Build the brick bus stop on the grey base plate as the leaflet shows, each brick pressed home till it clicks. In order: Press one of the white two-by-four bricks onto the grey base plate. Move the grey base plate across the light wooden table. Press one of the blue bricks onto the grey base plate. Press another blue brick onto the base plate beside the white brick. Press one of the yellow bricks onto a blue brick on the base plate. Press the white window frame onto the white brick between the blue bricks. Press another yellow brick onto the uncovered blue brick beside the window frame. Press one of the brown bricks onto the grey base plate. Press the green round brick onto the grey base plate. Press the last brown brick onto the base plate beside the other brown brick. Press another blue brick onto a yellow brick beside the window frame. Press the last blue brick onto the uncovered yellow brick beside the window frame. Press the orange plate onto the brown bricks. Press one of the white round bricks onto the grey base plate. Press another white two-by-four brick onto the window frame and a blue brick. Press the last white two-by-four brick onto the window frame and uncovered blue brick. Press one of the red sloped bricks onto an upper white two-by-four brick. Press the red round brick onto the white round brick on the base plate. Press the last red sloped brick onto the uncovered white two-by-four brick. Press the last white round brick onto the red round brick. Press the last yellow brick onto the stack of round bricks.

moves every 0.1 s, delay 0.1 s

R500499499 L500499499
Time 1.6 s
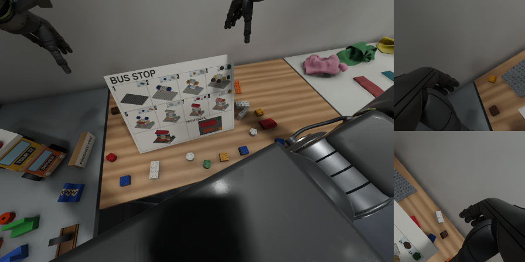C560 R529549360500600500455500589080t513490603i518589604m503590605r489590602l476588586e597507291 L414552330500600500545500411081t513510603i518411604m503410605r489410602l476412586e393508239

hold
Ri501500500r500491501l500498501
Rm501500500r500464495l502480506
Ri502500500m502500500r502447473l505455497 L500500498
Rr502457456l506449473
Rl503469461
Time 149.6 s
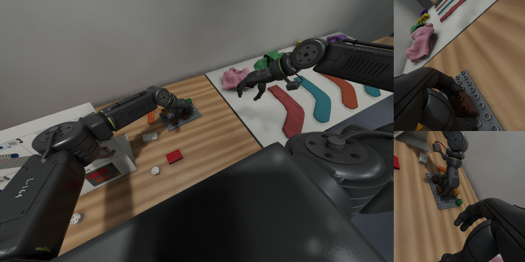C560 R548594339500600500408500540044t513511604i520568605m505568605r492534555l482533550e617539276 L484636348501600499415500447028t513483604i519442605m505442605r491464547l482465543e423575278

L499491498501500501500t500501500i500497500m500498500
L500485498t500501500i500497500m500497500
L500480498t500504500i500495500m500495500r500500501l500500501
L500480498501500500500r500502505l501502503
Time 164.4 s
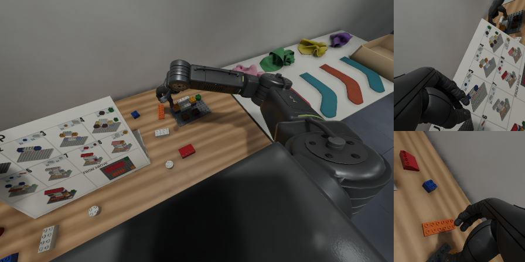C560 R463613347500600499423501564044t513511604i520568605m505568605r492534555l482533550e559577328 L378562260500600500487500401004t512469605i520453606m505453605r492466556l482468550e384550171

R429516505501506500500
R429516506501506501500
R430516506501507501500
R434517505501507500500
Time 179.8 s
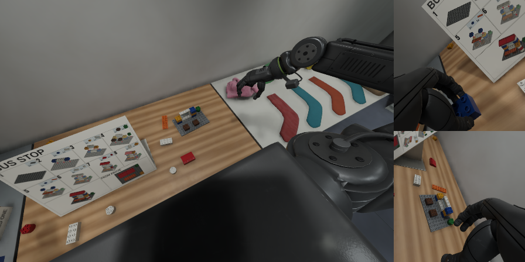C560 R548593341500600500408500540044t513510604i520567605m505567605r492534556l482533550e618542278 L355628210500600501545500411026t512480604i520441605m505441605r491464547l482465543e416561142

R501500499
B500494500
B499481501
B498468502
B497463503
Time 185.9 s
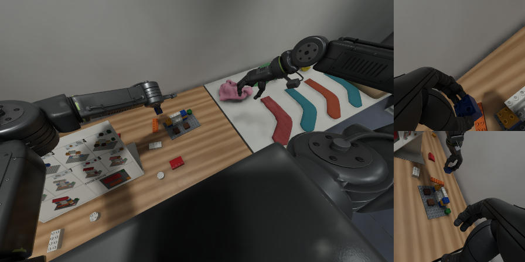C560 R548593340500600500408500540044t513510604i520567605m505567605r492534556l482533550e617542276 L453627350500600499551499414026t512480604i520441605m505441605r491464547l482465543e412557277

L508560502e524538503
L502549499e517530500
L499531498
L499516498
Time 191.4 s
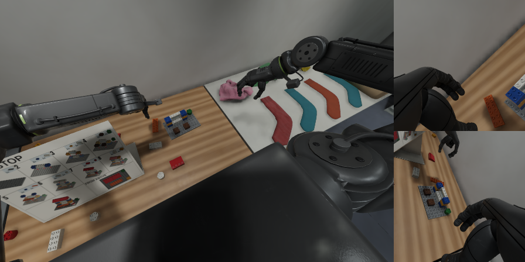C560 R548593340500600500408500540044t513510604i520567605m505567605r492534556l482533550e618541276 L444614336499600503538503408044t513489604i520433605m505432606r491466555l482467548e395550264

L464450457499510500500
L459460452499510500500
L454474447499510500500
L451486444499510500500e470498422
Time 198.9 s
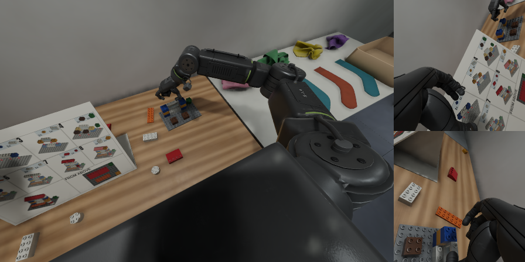C560 R469609348500600499400500503028t513511590i513568591m505536563r492534556l482533551e564570329 L377563260500600500488500401044t513489604i520433605m505432606r491466555l482467550e383553172

R430521507501490501500
R436528506501490501500
R450539505501491501500
R467548503501492501500
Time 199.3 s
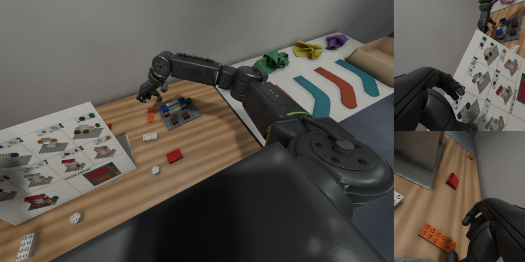C560 R447616351501600499400500492028t513511590i513568591m505536563r492534556l482533551e540573331 L377563260500600500488500401044t513489604i520433605m505432606r491466555l482467550e383553172

R483547502501493501500
R494540501
R500526501
hold
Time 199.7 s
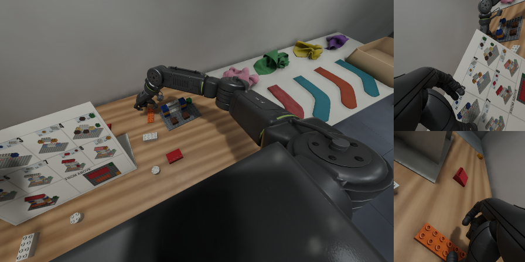C560 R438631351500600499401500484028t513511590i513568591m505536563r492534556l482533551e528579327 L377563260500600500488500401044t513489604i520433605m505432606r491466555l482467550e384553172

hold
R501502500501500500500
hold
hold
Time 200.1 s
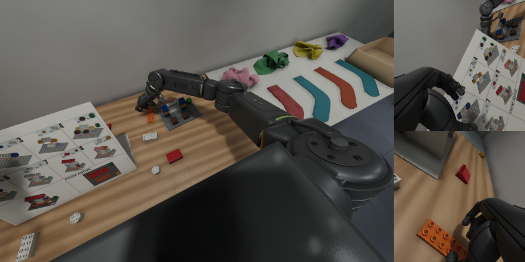C560 R438633352500600500401500483028t513511590i513568591m505536563r492534556l482533551e527581326 L377563260500600500488500401044t513489604i520433605m505432606r491466555l482467550e383553172

R501509500
R501519500
R501526499
R501526499
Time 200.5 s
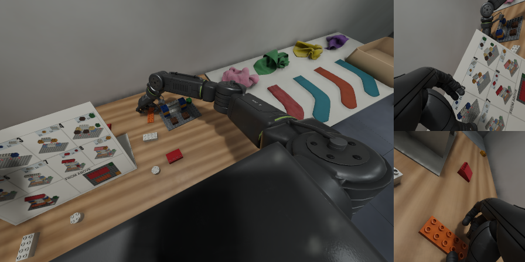C560 R438637352500600500401500483028t513511590i513568591m505536563r492534556l482533551e526582325 L377563260500600500488500401044t513489604i520433605m505432606r491466555l482467550e383553172

R502519499
hold
hold
hold
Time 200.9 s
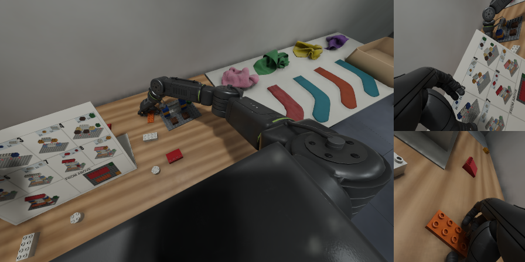C560 R438642352500600500401500483029t513511591i513568591m505536563r492534556l482533551e524585324 L377563260500600501488501401044t513489604i520433605m505432606r491466555l482467550e383553173

hold
Rt500502500i500497501
Rt501508500i501492501
R502502500t502512500i502488501
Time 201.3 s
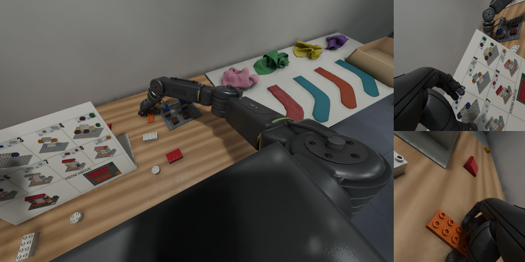C560 R438642352501600501401501483028t513511591i513567591m505536563r492534556l482533551e524585324 L377563260500600500488501401044t513489604i520433605m505432606r491466555l482467550e383553173

Rt502511500i502488501
Ri500495501
Rt499498499i500497498m500500499r500500499l500500499
Rt499503497i501492496m500500497r500500497l500500498
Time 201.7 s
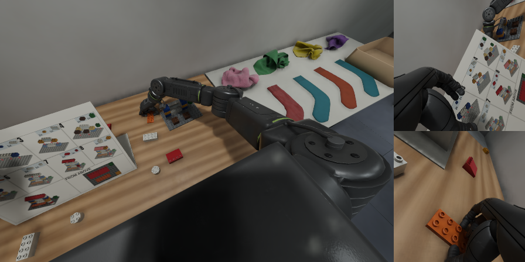C560 R438642352500600500401500483016t514519591i514559592m505536563r492534556l482533551e524585323 L377563260500600501488501401044t513489604i520433605m505432606r491466555l482467550e383553173

Rt500508496i502488494
Ri502490496m500500497l501500498
Rt501512497i502487496m500500497r500500498l501500498
Rr500500498
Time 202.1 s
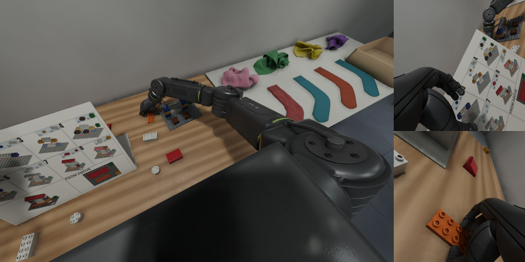C560 R438643352500600500401500483016t513518590i514558591m505536559r492534553l483533548e524585323 L377563260500600500488500401044t513489604i520433605m505432606r491466555l482467550e383553172

R501499500m500500497r500500498l500500498
R501497500
R502489500m500500497r500500498l500500498
R502479500500502500500e507488508
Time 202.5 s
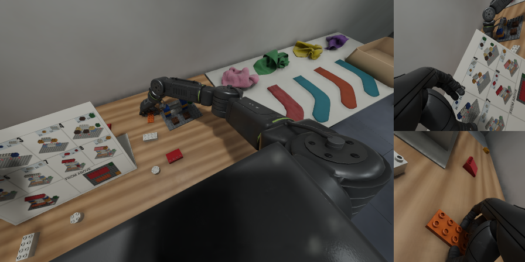C560 R438642352500600500401500483016t513518591i514558592m505536556r492534551l482533546e524585323 L377563260500600500488500401044t513489604i520433605m505432606r491466555l482467550e383553172

R502469499500508500500t501512495i502487494m500500498r499500498l500500498
R501463499500514500500
R503459499500519500500 L502499499
R506457500500522500500m500501499r500501499l500501499
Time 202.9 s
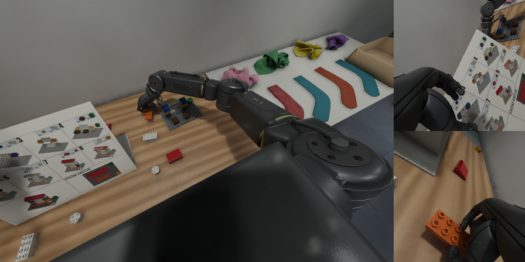C560 R438633352500600500400500492016t514518591i514558592m505536554r491534549l482533544e528581326 L377563260500600500488500401044t513489604i520433605m505432606r491466555l482467550e383553172

R513458501500523501500
R521463501500524501500
R531473502500524501500
R538483503499524500500
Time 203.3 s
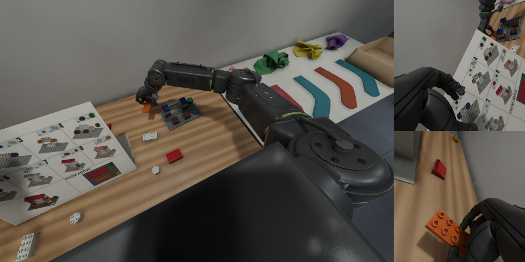C560 R442621352500600501402500517016t514518591i514558592m505537553r492534548l482534543e536575330 L377563260500600500488500401044t513489604i520433605m505432606r491466555l482467550e383553172

R543492503499524500500r500501499l500501499
R545498503499525500500
R546502500500525500500
R546503497500525500500
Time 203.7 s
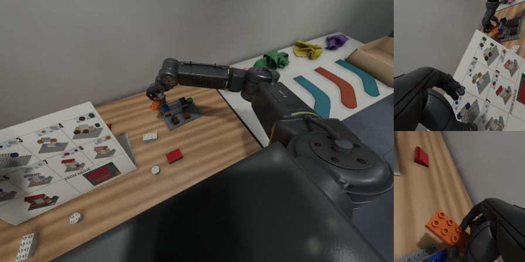C560 R455618353500600500410500543016t514518591i514558592m505537553r492535547l482535543e549574331 L377563260500600500488500401044t513489604i520433605m505432606r491466555l482467550e383553172

R544504491500524500500
R542505486500524500500e533502492
R539510481500524500500
R534516478500524500500
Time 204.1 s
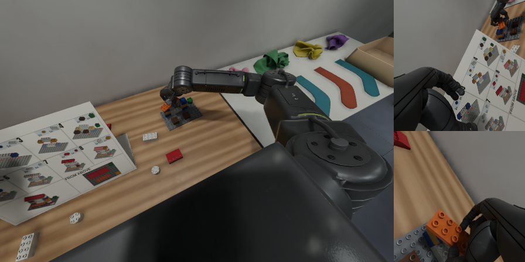C560 R468620351500600501424500565016t514518591i514558592m505537553r492535547l482535542e561575328 L377563260500600500488500401044t513489604i520433605m505432606r491466555l482467550e383553172

R526523480499523500500
R518527485499521500500
R510528491500516500500
R505525496500511499500
